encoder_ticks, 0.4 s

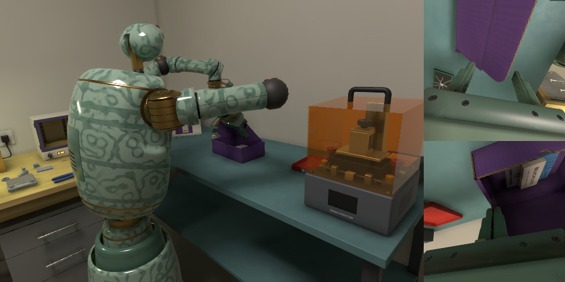R joints 110 31 -101 126 -164 103 71, 534 -88 125, 64 2 -76, 3 100 5, 2. L joints 131 24 -107 97 143 -99 10, 519 88 200, 1 0 -100, -100 -4 -1, 69. Torso joints 196. Base. Camera -210 -938 435, 53 80 -28, 82 -57 -7
3303,2395,900,3484,183,3222,2854,2,3544,2322,833,3154,3673,924,2166,69,196,0,0,2048

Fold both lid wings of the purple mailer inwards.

3301,2397,900,3483,183,3220,2853,16,3509,2286,831,3154,3626,961,2186,69,196,0,0,2048
